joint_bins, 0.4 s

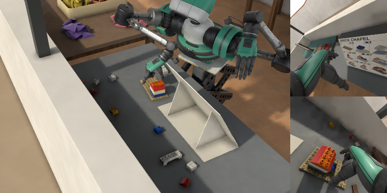R joints 128 24 -104 130 -108 100 -47, 424 -39 55, 0 -1 -100, 88 -48 1, 70, tips 15 -11 123, 15 104 124, 6 44 74, -10 40 66, -22 39 60. L joints 53 93 20 116 88 -114 43, 390 423 337, 0 0 -100, -91 -42 0, 96, tips 15 12 123, 21 -106 124, 4 -106 125, -13 -107 122, -28 -104 102. Torso joints 110. Base. Camera 1584 971 1189, -57 -53 -63, -68 73 0

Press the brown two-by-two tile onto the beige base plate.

169 141 100 140 182 129 192 122 128 138 128 128 115 117 128 128 128 128 128 128 128 128 128 128 129 128 127 129 129 128 255 128 128 128 128 128 128 128 128 128 128 128 128 128 128 128 127 128 128 128
